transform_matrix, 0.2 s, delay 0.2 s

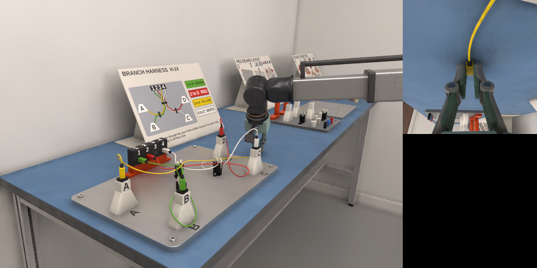R 825 144 22, 10 -42 -90, 97 23 0, 10. Base. Camera 391 1114 383, 54 -79 -29, -82 -57 2
matrix: -0.212 0.972 0.100 0.825 0.875 0.235 -0.423 0.144 -0.435 -0.002 -0.901 0.022; gripper: 0.010
base: 0.000 0.000 0.000

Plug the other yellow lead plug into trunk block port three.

matrix: -0.199 0.969 0.149 0.826 0.901 0.241 -0.361 0.163 -0.385 0.063 -0.921 0.077; gripper: 0.000
